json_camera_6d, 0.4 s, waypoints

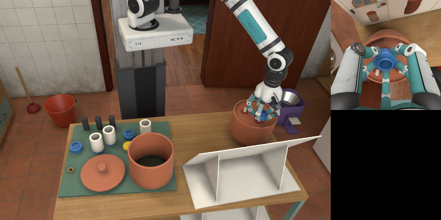R 389 12 1101, -2 74 67, -58 -55 60, 46, tips 0 -31 146, 29 -10 146, 18 24 147, -18 25 146, -30 -9 146. Base. Camera 922, 1 -74 -67
{"arm": {"position": [0.389, 0.012, 1.101], "rotation": [-0.812, 0.382, -0.442, -0.584, -0.551, 0.596], "gripper": 0.046, "thumb": [0.000, -0.031, 0.146], "index": [0.029, -0.010, 0.146], "middle": [0.018, 0.024, 0.147], "ring": [-0.018, 0.025, 0.146], "little": [-0.030, -0.009, 0.146]}, "base": [0.000, 0.000, 0.000]}

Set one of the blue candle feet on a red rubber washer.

{"arm": {"position": [0.389, 0.018, 1.106], "rotation": [-0.806, 0.387, -0.447, -0.591, -0.549, 0.591], "gripper": 0.031, "thumb": [0.000, -0.019, 0.142], "index": [0.015, -0.006, 0.141], "middle": [0.007, 0.011, 0.140], "ring": [-0.009, 0.013, 0.140], "little": [-0.014, -0.007, 0.140]}, "base": [0.000, 0.000, 0.000]}
